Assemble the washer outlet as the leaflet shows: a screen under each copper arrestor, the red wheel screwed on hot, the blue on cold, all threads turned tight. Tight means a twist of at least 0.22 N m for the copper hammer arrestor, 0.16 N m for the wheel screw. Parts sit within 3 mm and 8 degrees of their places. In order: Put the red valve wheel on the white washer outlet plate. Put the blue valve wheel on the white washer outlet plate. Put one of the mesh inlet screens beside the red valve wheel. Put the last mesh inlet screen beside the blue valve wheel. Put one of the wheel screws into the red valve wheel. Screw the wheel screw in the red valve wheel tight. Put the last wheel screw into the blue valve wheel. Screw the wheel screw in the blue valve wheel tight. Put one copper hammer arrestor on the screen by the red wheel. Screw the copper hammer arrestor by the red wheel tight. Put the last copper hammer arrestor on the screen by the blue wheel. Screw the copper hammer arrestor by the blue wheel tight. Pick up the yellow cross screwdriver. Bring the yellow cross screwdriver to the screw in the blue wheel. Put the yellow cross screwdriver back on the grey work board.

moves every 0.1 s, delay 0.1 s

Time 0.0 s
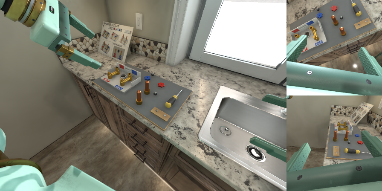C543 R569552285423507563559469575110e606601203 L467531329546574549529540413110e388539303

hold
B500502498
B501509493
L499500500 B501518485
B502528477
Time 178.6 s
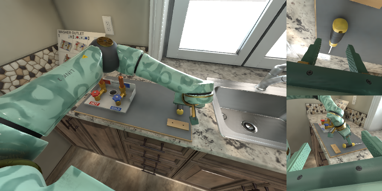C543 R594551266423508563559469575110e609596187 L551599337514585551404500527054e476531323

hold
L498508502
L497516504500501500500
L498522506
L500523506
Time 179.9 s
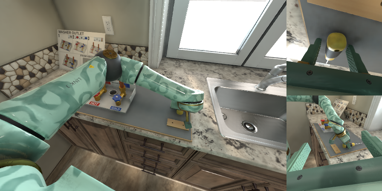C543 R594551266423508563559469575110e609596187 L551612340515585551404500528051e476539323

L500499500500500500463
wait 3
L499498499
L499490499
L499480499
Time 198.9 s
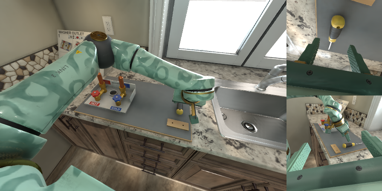C543 R594552267423508563559469575110e609596187 L549592334515585551404501528060e473528323

L496463491e495479497
L496471493
L498483497
L499493499
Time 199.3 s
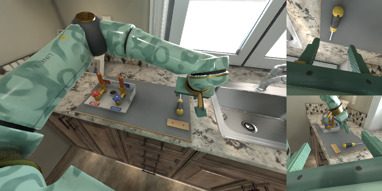C543 R594551267423508563559469575110e609596187 L547578330515585551404501528060e471518322

hold
hold
hold
hold
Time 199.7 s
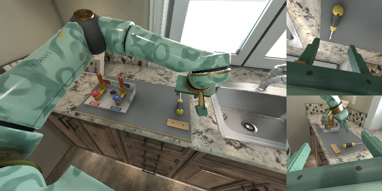C543 R594551267423508563559469575110e609596187 L547577330515585551404501528060e471517322

hold
hold
hold
hold
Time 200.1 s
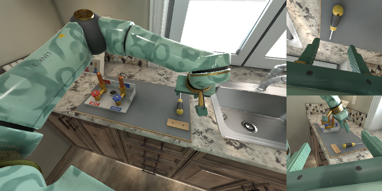C543 R594551267423508563559469575110e609596187 L547577330515585551404501528060e471517322

done
